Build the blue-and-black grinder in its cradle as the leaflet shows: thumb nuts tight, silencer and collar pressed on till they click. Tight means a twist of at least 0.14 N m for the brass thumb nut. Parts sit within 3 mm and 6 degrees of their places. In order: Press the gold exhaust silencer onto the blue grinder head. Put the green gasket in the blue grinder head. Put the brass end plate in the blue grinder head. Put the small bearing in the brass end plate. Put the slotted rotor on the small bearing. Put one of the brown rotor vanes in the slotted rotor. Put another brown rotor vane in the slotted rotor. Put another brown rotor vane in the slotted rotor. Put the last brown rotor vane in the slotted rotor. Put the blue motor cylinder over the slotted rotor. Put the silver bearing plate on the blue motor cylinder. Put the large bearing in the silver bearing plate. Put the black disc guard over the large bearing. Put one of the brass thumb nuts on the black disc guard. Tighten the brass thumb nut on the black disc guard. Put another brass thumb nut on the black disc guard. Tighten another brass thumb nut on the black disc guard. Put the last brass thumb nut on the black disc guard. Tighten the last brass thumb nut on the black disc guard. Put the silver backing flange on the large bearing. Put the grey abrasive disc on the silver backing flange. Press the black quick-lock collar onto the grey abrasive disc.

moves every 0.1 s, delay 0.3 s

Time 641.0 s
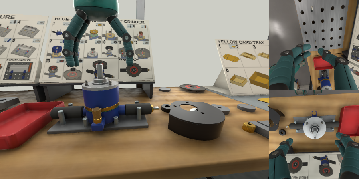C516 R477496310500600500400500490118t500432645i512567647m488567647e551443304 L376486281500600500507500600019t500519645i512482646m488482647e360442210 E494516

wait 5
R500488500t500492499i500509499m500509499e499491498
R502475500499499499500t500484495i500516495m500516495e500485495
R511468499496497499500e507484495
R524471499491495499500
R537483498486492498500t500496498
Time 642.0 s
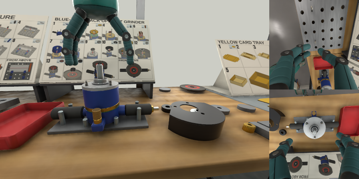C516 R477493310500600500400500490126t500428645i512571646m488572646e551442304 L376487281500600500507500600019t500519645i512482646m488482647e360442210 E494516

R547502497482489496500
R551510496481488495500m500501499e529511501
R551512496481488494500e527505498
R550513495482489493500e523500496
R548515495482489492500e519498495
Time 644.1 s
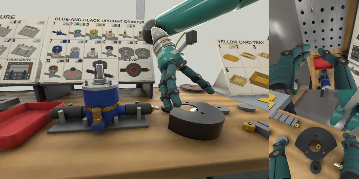C516 R533517303534574443414500448126t500415640i512582642m488583641e575451303 L376486281500600500507500600019t500519645i512482646m488482647e360442210 E494516

R499517500
R500514500
R500510500
R500506500
hold
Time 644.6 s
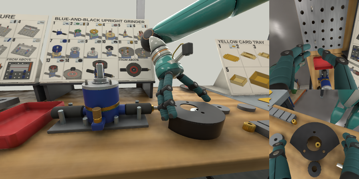C516 R532524303534574443414500448126t500415640i512582642m488583641e573455304 L376486281500600500507500600019t500519645i512482646m488482647e360442210 E494516

hold
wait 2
Rt500510505i500491505m500491505
Rt500514505i500488505m500488505
Ri500488505m500488505
Rt500504501i500501500m500491502
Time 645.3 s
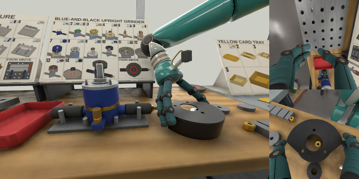C516 R532527304534575443414500448126t500416640i512582642m488583641e573456305 L376486281500600500507500600019t500519645i512482646m488482647e360442210 E494516

Rt500505502i500495502m500495502
Rt500517506i500485505m500487505
Rt500528507i500475506m500480506
Ri500478506m500479506
Rt500534508i500473505m500473506
Rt500531508i500475505m500475506
Rt500530508i500476505m500476506
R500501500t500529507i500479504m500479505
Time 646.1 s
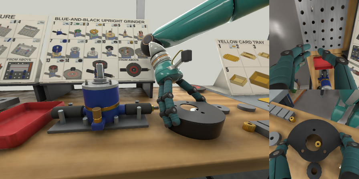C516 R532527304534575443414500448126t500424644i512573646m488574646e573456305 L376486281500600500507500600019t500519645i512482646m488482647e360442210 E494516

Rt500528507
Rm500480505
Ri500480505
hold
Rt500527507i500481505m500481505
R500498500t500526507
R500492500i500481505
R500485500m500482505
R500480500
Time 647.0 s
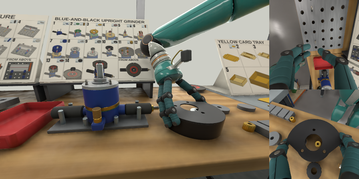C516 R532527304535575443415500448126t500423644i512572646m488573646e572456305 L376486281500600500507500600019t500519645i512482646m488482647e360442210 E494516

R500483499t500516502i500487502m500487502
Rt500504500i500495500
Rt500483494i500514496m500511496
Rm500516495
Rm500518495
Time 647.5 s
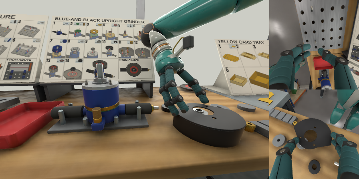C516 R531520304534575443414500448091t500448651i512554650m488558650e574453304 L376486281500600500507500600019t500519645i512482646m488482647e360442210 E494516

R500500500t500493498m500507498
Rm500500501
Rm500497501
Ri500501500
R501499498502496502500t500514500i500491500m500491500
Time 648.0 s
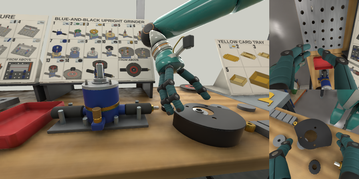C516 R532520304534575443414500448121t500431645i512567647m488572646e574453304 L376486281500600500507500600019t500519645i512482646m488482647e360442210 E494516

R502498494505490505500t500513500i500488500m500488500e507488496
R503497490508484509500i500488500m500488500
R504496487510479513500t500505500i500488500m500489500
R505495485510476516500t500504500i500488500m500488500
R506495485508475517500t500504500i500488500m500488500
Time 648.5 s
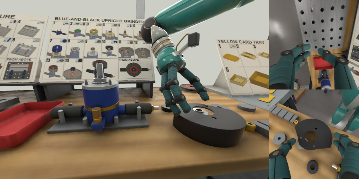C516 R532519302536579451420499440101t500441646i512559647m488560647e575450303 L376486281500600500507500600019t500519645i512482646m488482647e360442210 E494516

R506496486506475518500t500506500i500488500m500488500
R506496486504475518500t500507500i500488500m500488500e533495482
R506496486503476518500t500509500i500495500m500490500e534495479
R506496486501476519500t500509500i500495500m500495500
R506499488499478517500t500509500i500497500m500496500
